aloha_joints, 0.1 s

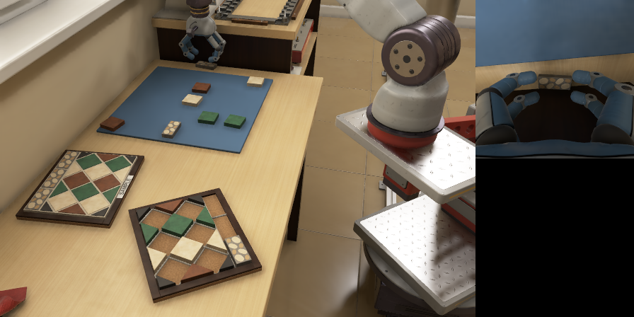R joints 71 57 68 -4 54 -23, 524 -682 41, -5 -4 -100, 69 -72 0, 50, tips 18 -33 132, 18 33 132, -18 33 132, -18 -33 132. Torso joints 317. Base. Camera 1085 645 670, -37 -72 -59, -89 46 0
[1.246, 0.996, 1.186, -0.072, 0.937, -0.395, 0.40, 0.018, -0.033, 0.132, 0.018, 0.033, 0.132, -0.018, 0.033, 0.132, -0.018, -0.033, 0.132, 0.317, 0.000, 0.000, 0.000]

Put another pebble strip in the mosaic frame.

[1.247, 1.000, 1.183, -0.072, 0.936, -0.396, 0.50, 0.018, -0.041, 0.144, 0.018, 0.039, 0.144, -0.018, 0.039, 0.144, -0.018, -0.041, 0.145, 0.317, 0.000, 0.000, 0.000]
